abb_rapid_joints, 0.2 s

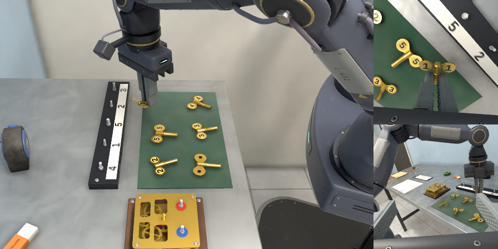R joints 12 -14 -4 145 72 73 56, 272 -74 240, 29 96 -7, 94 -30 -16, 110. L joints 12 40 28 83 -38 75 -90, 515 198 59, -8 1 -100, 88 -46 -8, 5. Torso joints 454. Base. Camera 265 748 510, 22 -72 -65, -94 -33 5
T_ROB_R: MoveAbsJ [12.2,-14.4,-4.4,144.8,72.1,73.2,55.7], vmax, fine, tool0;
T_ROB_R: g_MoveTo 110.0;
T_ROB_L: MoveAbsJ [11.9,39.6,27.9,82.5,-37.9,75.3,-90.3], vmax, fine, tool0;
T_ROB_L: g_MoveTo 5.2;
Set_torso [453.7];
Set_base [0.0,0.0,0.0];

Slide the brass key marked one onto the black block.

T_ROB_L: MoveAbsJ [7.3,38.5,24.1,84.4,-44.4,75.1,-83.7], vmax, fine, tool0;
T_ROB_L: g_MoveTo 0.0;
Set_base [0.1,0.1,0.0];
